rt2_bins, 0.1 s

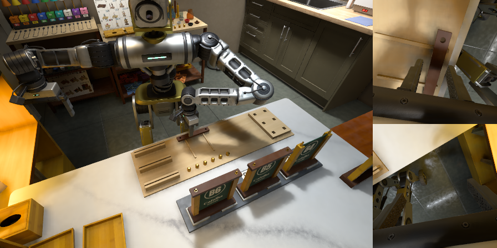R 249 -401 1032, 0 0 -100, 0 -100 0, 110. L 217 108 817, 0 0 -100, -96 -26 0, 42. Base. Camera 854 4 1512, -70 10 -71, 16 99 -1

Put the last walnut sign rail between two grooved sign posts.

0 128 128 128 128 128 128 0 127 127 128 128 128 128 158 128 128 128
